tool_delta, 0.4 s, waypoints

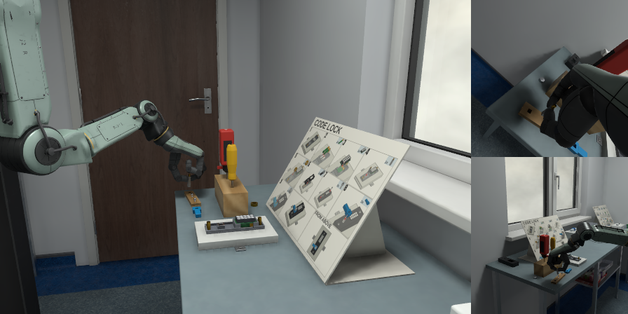R -147 342 1076, 5 100 0, 94 -5 35, 0, tips 22 43 128, 25 65 131, 8 54 76, -13 52 68. Base. Camera 398, 0 24 97, 100 1 0

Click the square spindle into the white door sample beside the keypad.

R441490483511499462500t501508496i501493496m500499501r500500500 B500500500
